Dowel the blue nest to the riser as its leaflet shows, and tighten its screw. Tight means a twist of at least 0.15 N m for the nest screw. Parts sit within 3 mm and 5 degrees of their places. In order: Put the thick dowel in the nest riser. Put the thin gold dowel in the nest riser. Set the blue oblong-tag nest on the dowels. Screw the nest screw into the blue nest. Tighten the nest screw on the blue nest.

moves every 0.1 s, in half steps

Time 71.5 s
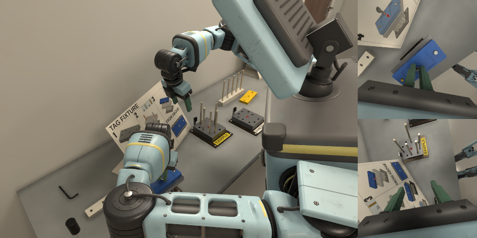C538 R501630441520596519570500428068e548573482 L483672386500600500595500469012e477602309

L500500500499604499500e501494501
L500500500501604499500
L500500500501604499500
L500500500500604500500e500496503
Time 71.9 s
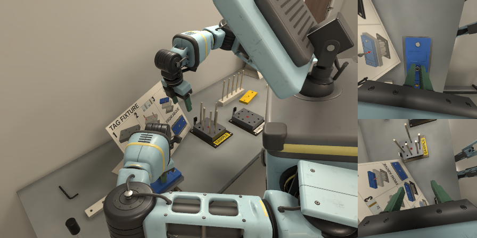C538 R501630441520596519570500428068e548573482 L483672386500600500553500415012e478602309

L500500500500604500500
L500500500499606499500
L500500500499604499500e500496503
L500500500500604500500
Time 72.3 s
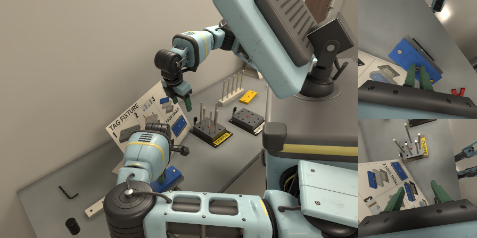C538 R501630441520596519570500428068e548573482 L483672386500600500467500406012e477601310

L500500500500606500500
L500500500499598499500e499496501
L500500500499562499500
L500500500501522499510
